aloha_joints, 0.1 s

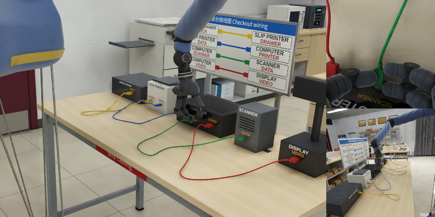R joints 85 24 -121 89 -70 -11 70, 759 -211 846, 1 -26 -97, 7 96 -25, 8, tips 0 -17 160, 15 13 159, -15 13 159. Torso joints 889. Base. Camera -562 -1204 1426, 72 63 -31, 67 -74 4
[1.488, 0.421, -2.116, 1.548, -1.223, -0.187, 1.230, 0.05, 0.000, -0.017, 0.160, 0.015, 0.013, 0.159, -0.015, 0.013, 0.159, 0.889, 0.000, 0.000, 0.000]

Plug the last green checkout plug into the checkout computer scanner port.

[1.486, 0.430, -2.110, 1.547, -1.213, -0.186, 1.232, 0.00, 0.000, -0.004, 0.150, 0.015, 0.005, 0.155, -0.015, 0.007, 0.156, 0.889, 0.000, 0.000, 0.000]
